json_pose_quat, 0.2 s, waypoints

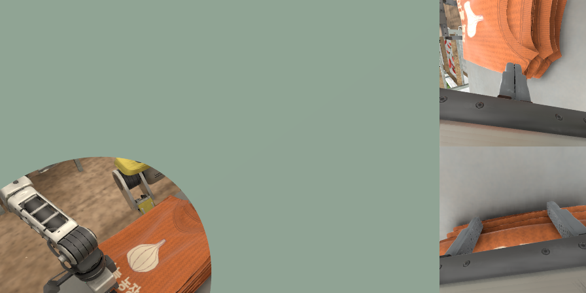R 466 -425 58, 0 0 -100, -99 -13 0, 104. L 518 -53 131, -12 -74 -67, 10 66 -74, 0. Base. Camera 977 -429 750, -64 53 -56, 67 74 -8
{"right": {"position": [0.466, -0.425, 0.058], "rotation": [0.002, 0.752, -0.660, -0.001], "gripper": 0.104}, "left": {"position": [0.518, -0.053, 0.131], "rotation": [0.032, -0.070, -0.910, 0.406], "gripper": 0.000}, "base": [0.000, 0.000, 0.000]}

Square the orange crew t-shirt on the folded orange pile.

{"right": {"position": [0.464, -0.424, 0.058], "rotation": [0.002, 0.752, -0.659, -0.002]}, "left": {"gripper": 0.005}}
